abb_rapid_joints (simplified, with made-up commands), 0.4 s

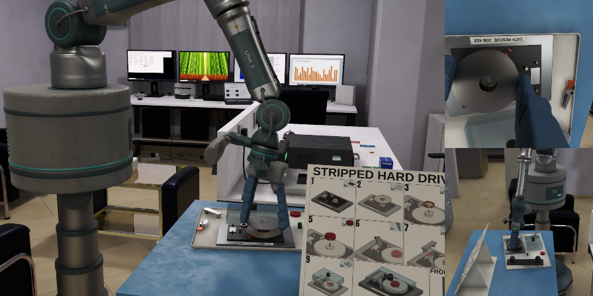R joints 46 68 86 -18 36 -80, 381 -433 50, -24 -1 -97, -74 65 18, 79. Torso joints 345. Base. Camera -6 -1391 450, 31 92 -22, 95 -32 1
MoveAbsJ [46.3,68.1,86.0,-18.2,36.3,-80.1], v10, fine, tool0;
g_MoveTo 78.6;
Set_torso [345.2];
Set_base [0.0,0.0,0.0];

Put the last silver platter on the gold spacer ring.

MoveAbsJ [46.3,68.2,85.6,-18.2,36.5,-80.2], v10, fine, tool0;
g_MoveTo 71.9;
